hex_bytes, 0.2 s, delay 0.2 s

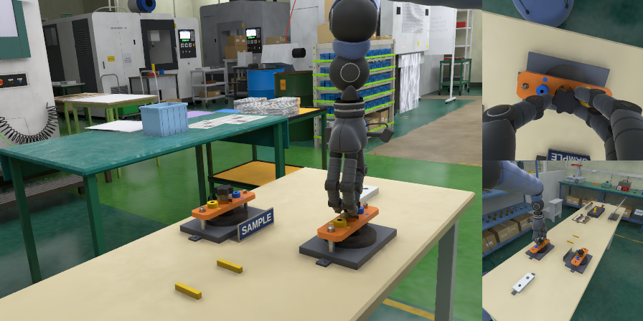R 207 319 868, 1 100 -1, -53 0 -85, 32, tips 0 -27 176, 15 27 177, -15 28 178. Base. Camera 417, -1 25 97, 100 6 0

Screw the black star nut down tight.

8058028018058089AAE35800800800800800800800800800800800800
